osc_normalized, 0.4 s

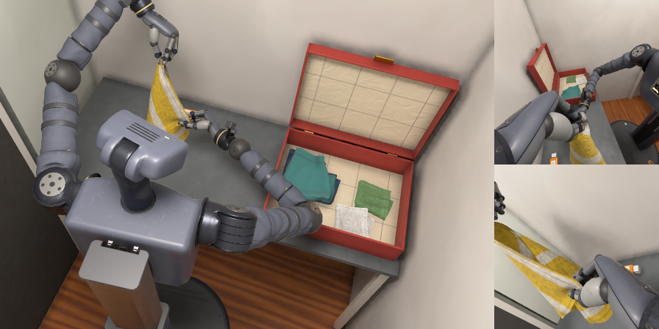R 503 38 257, -17 98 -7, 99 17 0, 0, tips 15 37 125, 21 52 126, 4 51 125, -12 47 122, -27 49 109. L 517 88 502, -47 -5 -88, -11 99 0, 0, tips 16 -39 125, 22 -49 125, 2 -47 125, -13 -47 121, -28 -49 109. Base. Camera -425 -290 1484, 55 6 -83, 20 -98 7

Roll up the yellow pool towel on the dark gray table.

[0.000, 0.000, 0.000, 0.000, 0.000, 0.000, 1.00, 0.017, 0.118, -0.071, -0.005, -0.067, -0.037, 0.006, -0.035, -0.017, 0.000, 0.000, 0.000, 0.000, 0.000, 0.000, 0.000, 0.000, 0.000, 0.000, 0.000, 0.000, 1.00, 0.000, 0.000, 0.000, 0.000, 0.000, 0.000, 0.000, 0.000, 0.000, 0.000, 0.000, 0.000, 0.000, 0.000, 0.000, 0.000, 0.000, 0.000]
